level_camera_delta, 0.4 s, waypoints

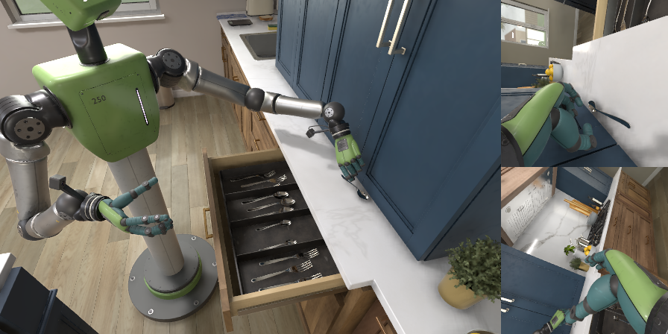R -216 465 411, 90 -17 40, 42 11 -90, 96, tips 15 -12 123, 21 106 124, 4 106 125, -13 107 122, -28 104 102. L 348 640 674, 58 80 -16, 27 0 96, 21, tips 17 -22 106, 17 -73 107, 6 -43 74, -10 -40 66, -21 -39 59. Camera 866, -1 67 75, 100 1 0

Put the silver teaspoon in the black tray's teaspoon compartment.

R500500500 L514559496499497500501t500500500i500500501m500500500r500500500l500501500
